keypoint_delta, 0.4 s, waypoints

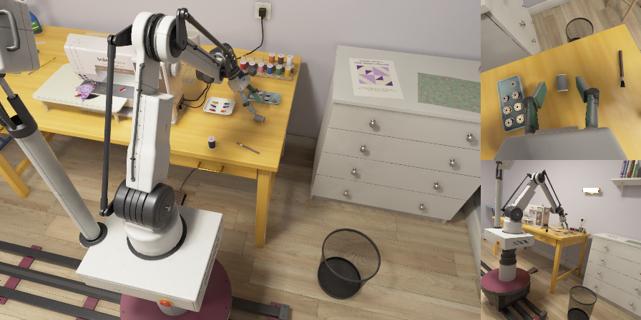R 59 920 1107, 54 81 -23, -39 0 -92, 62. Base. Camera 1740, -1 75 66, 100 1 0

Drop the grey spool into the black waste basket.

R515562498501499495497499497 B500500500
